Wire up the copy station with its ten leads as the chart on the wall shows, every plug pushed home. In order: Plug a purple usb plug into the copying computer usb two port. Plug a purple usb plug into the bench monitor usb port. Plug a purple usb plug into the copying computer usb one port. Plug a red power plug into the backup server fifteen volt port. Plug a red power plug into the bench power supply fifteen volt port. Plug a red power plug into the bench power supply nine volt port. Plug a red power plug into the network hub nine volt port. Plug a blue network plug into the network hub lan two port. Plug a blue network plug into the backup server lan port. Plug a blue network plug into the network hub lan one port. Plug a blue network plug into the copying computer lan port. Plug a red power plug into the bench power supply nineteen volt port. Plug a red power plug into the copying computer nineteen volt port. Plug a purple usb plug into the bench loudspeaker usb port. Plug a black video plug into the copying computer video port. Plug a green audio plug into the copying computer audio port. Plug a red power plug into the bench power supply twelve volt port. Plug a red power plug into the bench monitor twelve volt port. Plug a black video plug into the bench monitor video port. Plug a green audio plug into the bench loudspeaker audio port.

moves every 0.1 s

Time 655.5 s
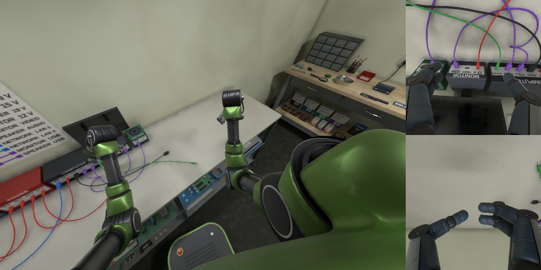C551 R532640393478596520431500427016t500483630i512516630m488516630e540648308 L381653341482593533415502447110t500564646i512437647m488438647e430647263 E476550

L542503524492528497500t500489499i500510499m500511499
L548503526491533497500t500489500i500510500m500511500
L552502526491535497500t500489500i500510500m500511500
L553502524491536499500t500488500i500511500m500512500
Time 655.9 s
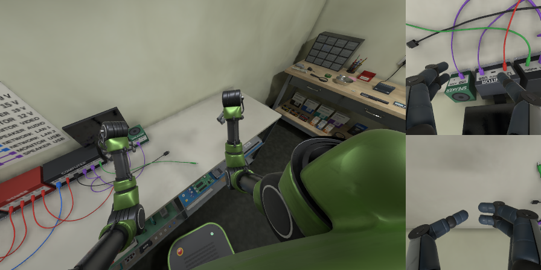C551 R532640393478596520431500427016t500483630i512516630m488516630e540647308 L396655349495596527402501480085t500551646i512448647m488450647e433646266 E476550

L553502522491536499500t500488500i500511500m500512500
L553502520492537500500t500489500i500511500m500511500
L553502519492537501500t500488500i500511500m500512500
L553502518493537502500t500488500i500512500m500512500
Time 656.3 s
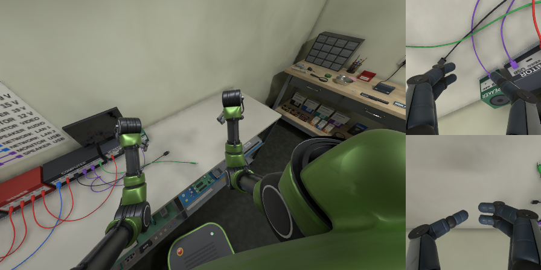C551 R532640393478596520431500427016t500483630i512516630m488516630e540647308 L414656356504599517402500521058t500538646i512461647m488464647e438644269 E476550

L553502517493537502500t500488500i500512500m500512500
L553503515494536503500t500488500i500512500m500512500
L551505513495535503500t500495500i500511500m500505500
L546507511496532503500t500495500i500506500m500505500
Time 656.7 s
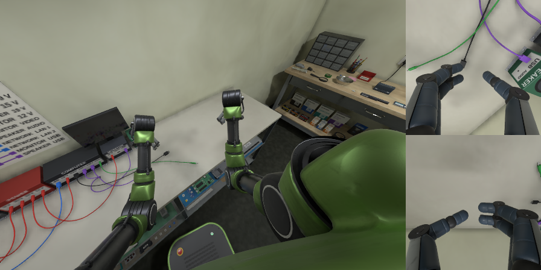C551 R532640393478596520431500427016t500483630i512516630m488516630e540647308 L429657361505600508416500554035t500526646i512473647m488475647e443643271 E476550

L539509509497528503500t500496499i500503499m500503499
L529510506498521502500t500488497i500507498m500509498
L520511503499514501500t500499500i500502500m500501500
L511508501
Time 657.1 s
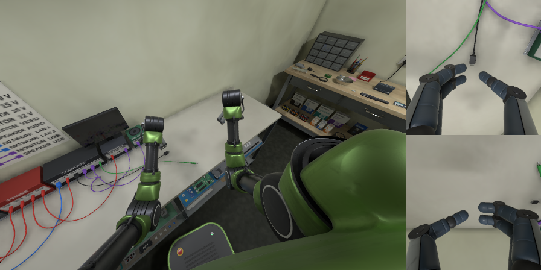C551 R532640393478596520431500427016t500483630i512516630m488516630e540647308 L440660363504600504433500574022t500519644i512479646m488480646e447643271 E476550

L504505499500503500500m500497501
L501501499i500499500
hold
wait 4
L498499499
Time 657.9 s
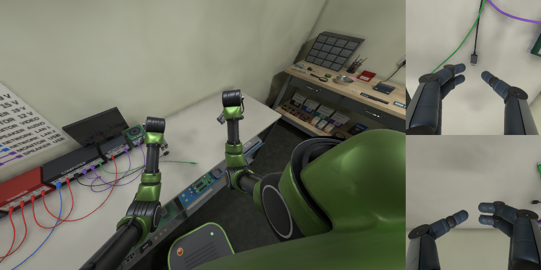C551 R532640393478596520431500427016t500483630i512516630m488516630e540647308 L441661364504600503435500576029t500523646i512478647m488478647e447643270 E476550

hold
hold
hold
hold
L500509499
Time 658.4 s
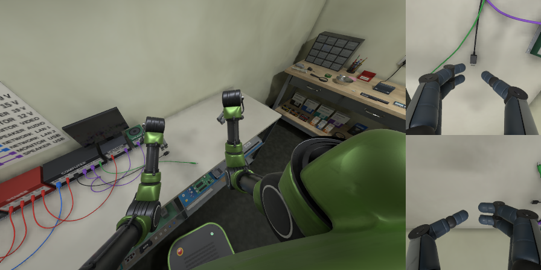C551 R532640393478596520431500427016t500483630i512516630m488516630e540647308 L441661364504600503435500576029t500523646i512478647m488478647e447643271 E476550

L500521500500501500500
L500535500
L499543501
L499544500
